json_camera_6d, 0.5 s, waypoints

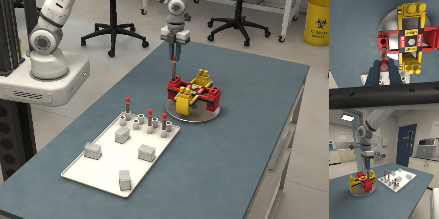R 41 -213 1988, -3 85 52, 88 27 -40, 16. Base. Camera 1093, 3 -85 -53
{"arm": {"position": [0.041, -0.213, 1.988], "rotation": [0.479, -0.447, 0.756, 0.878, 0.268, -0.397], "gripper": 0.016}, "base": [0.000, 0.000, 0.000]}

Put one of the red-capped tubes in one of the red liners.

{"arm": {"position": [0.039, -0.174, 2.013], "rotation": [0.482, -0.448, 0.753, 0.876, 0.270, -0.400], "gripper": 0.013}, "base": [0.000, 0.000, 0.000]}
